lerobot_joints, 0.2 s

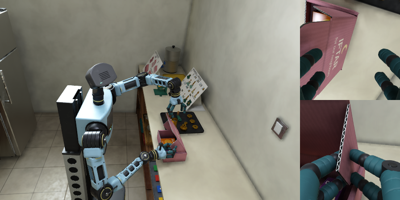R joints 7 27 -42 113 -45 -23 158, 537 -30 120, 90 43 0, 43 -90 0, 0, tips 18 -6 131, 19 6 129, -19 6 129, -19 -6 130. L joints 102 36 -80 87 -90 97 74, 550 147 281, 22 -6 -97, 90 39 19, 74, tips 19 45 131, 19 -44 131, -19 -45 131, -19 45 131. Torso joints 662. Base. Camera 282 -998 1093, 5 84 -53, 100 -1 9
{"right_j1.pos": 6.8, "right_j2.pos": 26.5, "right_j3.pos": -42.2, "right_j4.pos": 112.7, "right_j5.pos": -45.5, "right_j6.pos": -23.4, "right_j7.pos": 158.2, "right_grip.pos": 0, "right_thumb_x.pos": 18.4, "right_thumb_y.pos": -6.4, "right_thumb_z.pos": 131.2, "right_index_x.pos": 18.6, "right_index_y.pos": 5.6, "right_index_z.pos": 129.3, "right_middle_x.pos": -18.6, "right_middle_y.pos": 6.2, "right_middle_z.pos": 129.3, "right_ring_x.pos": -18.6, "right_ring_y.pos": -5.9, "right_ring_z.pos": 130.5, "left_j1.pos": 101.5, "left_j2.pos": 35.7, "left_j3.pos": -79.9, "left_j4.pos": 86.8, "left_j5.pos": -89.8, "left_j6.pos": 96.7, "left_j7.pos": 74.0, "left_grip.pos": 66, "left_thumb_x.pos": 18.7, "left_thumb_y.pos": 45.4, "left_thumb_z.pos": 131.3, "left_index_x.pos": 18.6, "left_index_y.pos": -44.5, "left_index_z.pos": 131.1, "left_middle_x.pos": -18.6, "left_middle_y.pos": -44.6, "left_middle_z.pos": 131.4, "left_ring_x.pos": -18.6, "left_ring_y.pos": 44.7, "left_ring_z.pos": 131.2, "t1.pos": 662.1, "forward.pos": 0.0, "left.pos": 0.0, "turn_left.pos": 0.0}

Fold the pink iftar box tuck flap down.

{"right_j1.pos": 6.6, "right_j2.pos": 26.4, "right_j3.pos": -42.0, "right_j4.pos": 112.5, "right_j5.pos": -45.8, "right_j6.pos": -22.8, "right_j7.pos": 158.6, "right_grip.pos": 0, "right_thumb_x.pos": 18.4, "right_thumb_y.pos": 23.6, "right_thumb_z.pos": 109.2, "right_index_x.pos": 18.6, "right_index_y.pos": -27.5, "right_index_z.pos": 106.2, "right_middle_x.pos": -18.6, "right_middle_y.pos": -28.0, "right_middle_z.pos": 104.3, "right_ring_x.pos": -18.6, "right_ring_y.pos": 32.0, "right_ring_z.pos": 95.6, "left_j1.pos": 103.7, "left_j2.pos": 20.9, "left_j3.pos": -82.1, "left_j4.pos": 76.8, "left_j5.pos": -92.5, "left_j6.pos": 98.2, "left_j7.pos": 63.8, "left_grip.pos": 66, "left_thumb_x.pos": 18.7, "left_thumb_y.pos": 45.5, "left_thumb_z.pos": 131.2, "left_index_x.pos": 18.6, "left_index_y.pos": -44.8, "left_index_z.pos": 131.1, "left_middle_x.pos": -18.6, "left_middle_y.pos": -45.2, "left_middle_z.pos": 131.3, "left_ring_x.pos": -18.6, "left_ring_y.pos": 45.1, "left_ring_z.pos": 131.2, "t1.pos": 662.0, "forward.pos": 0.0, "left.pos": -0.1, "turn_left.pos": 0.0}
